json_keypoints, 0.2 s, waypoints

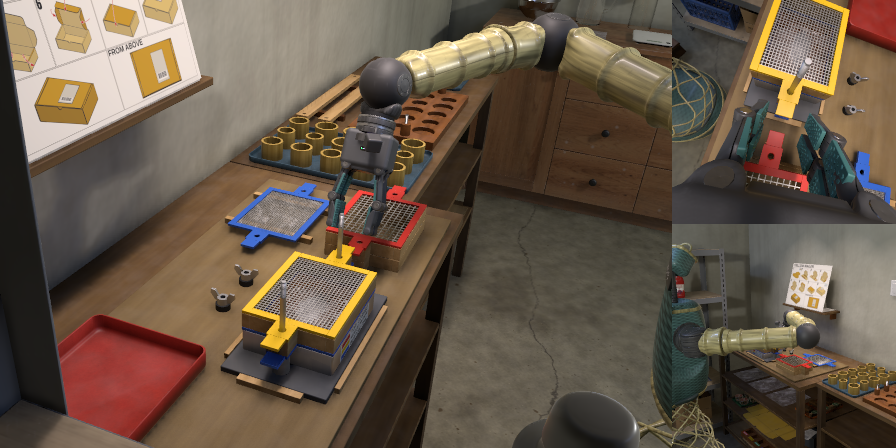R 675 -24 126, -1 49 -87, 100 1 0, 50. Base. Camera 357 951 675, 30 -83 -48, -93 -37 6
{"arm": {"points": [675.6, -83.1, 230.3, 640.2, -24.7, 125.6, 709.9, -24.1, 125.6]}, "base": [0.0, 0.0, 0.000]}

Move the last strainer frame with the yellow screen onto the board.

{"arm": {"points": [674.6, -53.4, 220.7, 639.7, 5.8, 116.3, 709.4, 6.3, 116.5]}, "base": [0.1, 0.0, 0.000]}
